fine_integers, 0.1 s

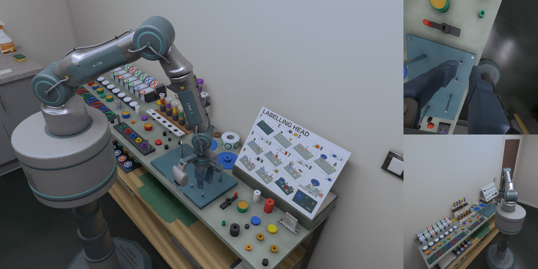R 337 -416 991, 0 1 -100, -100 5 0, 28. Base. Camera -286 -1028 1902, 57 56 -60, 71 -70 2
33732,-41625,99123,-21619,22752,142,2808,0,0,0

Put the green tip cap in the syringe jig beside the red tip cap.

33214,-48347,98407,-21650,22815,33,2808,4,-19,-1
